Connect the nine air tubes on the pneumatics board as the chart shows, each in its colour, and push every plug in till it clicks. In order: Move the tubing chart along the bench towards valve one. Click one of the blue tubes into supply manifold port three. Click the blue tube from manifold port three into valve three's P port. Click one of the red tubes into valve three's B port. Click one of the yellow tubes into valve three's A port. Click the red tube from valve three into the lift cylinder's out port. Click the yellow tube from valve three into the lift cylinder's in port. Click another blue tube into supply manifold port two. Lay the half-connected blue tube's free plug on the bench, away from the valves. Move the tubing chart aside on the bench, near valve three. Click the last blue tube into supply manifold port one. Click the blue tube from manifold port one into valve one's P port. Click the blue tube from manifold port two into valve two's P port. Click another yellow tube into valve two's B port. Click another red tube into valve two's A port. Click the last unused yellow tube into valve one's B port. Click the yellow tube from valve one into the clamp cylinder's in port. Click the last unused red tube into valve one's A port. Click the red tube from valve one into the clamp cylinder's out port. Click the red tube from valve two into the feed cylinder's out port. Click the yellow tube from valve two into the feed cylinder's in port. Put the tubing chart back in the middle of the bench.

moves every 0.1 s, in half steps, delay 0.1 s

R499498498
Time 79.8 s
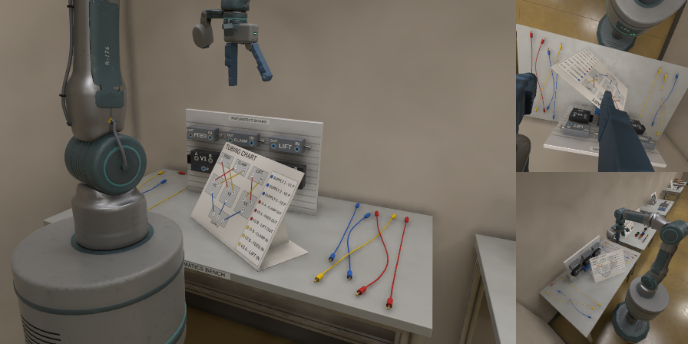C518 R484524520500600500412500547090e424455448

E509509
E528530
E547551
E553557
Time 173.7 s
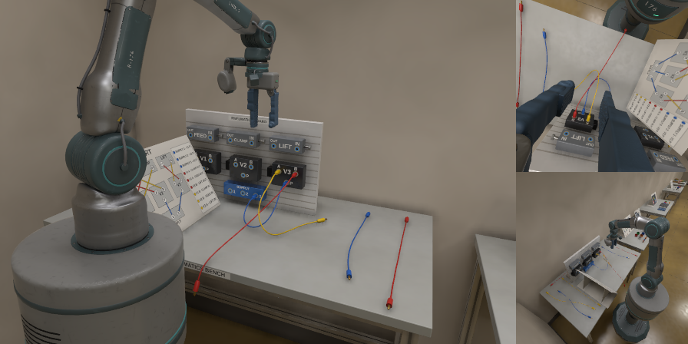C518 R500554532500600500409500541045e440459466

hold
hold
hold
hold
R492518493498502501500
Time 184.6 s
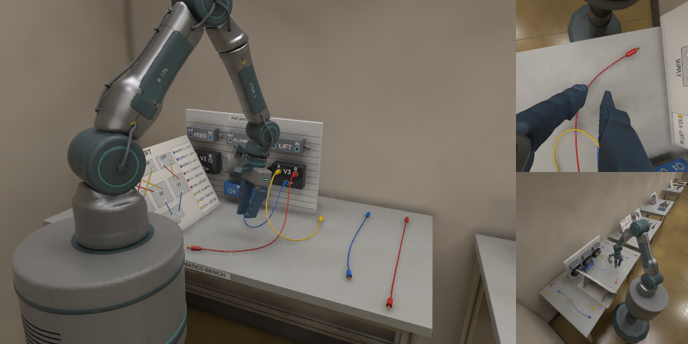C518 R491618515480598495437491577025e466475485

R472492502507444502500
R471494502507444502500
R472498500507444503500
R471498500504446505500
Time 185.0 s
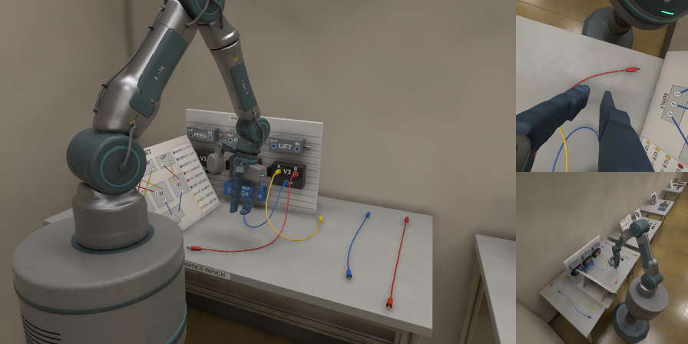C518 R484617516482598491408486538022e461473486

R471498501504446505500
R472498502505444505500
R472500501505444506500
R472502500504446506500
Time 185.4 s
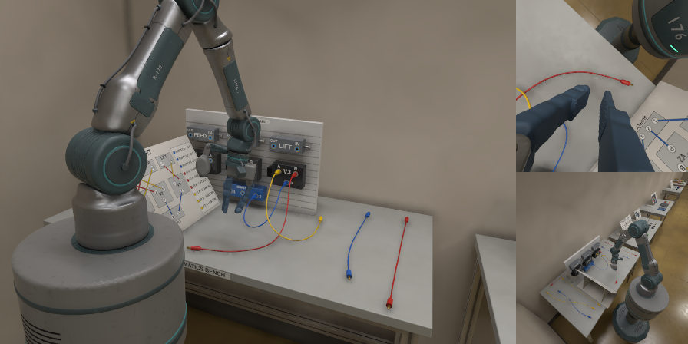C518 R478617516483598487402482496022e457472488

R472502499503446506500
R471504500503444507500
R473504499502444507500
R472506498501446507500
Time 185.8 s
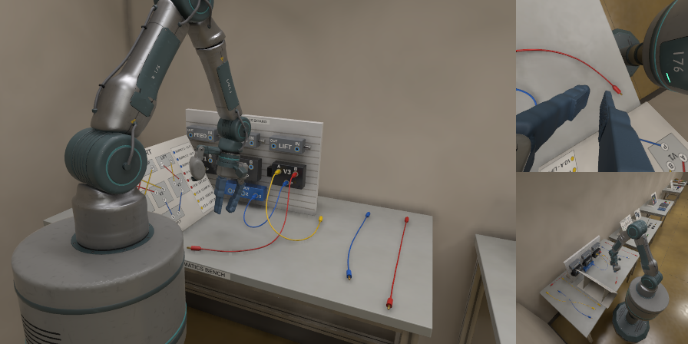C518 R472618517485597482413478455022e454473491

R473508498500446507500
R472508497500446507500
R473510496497446506500
R473512496498446504500
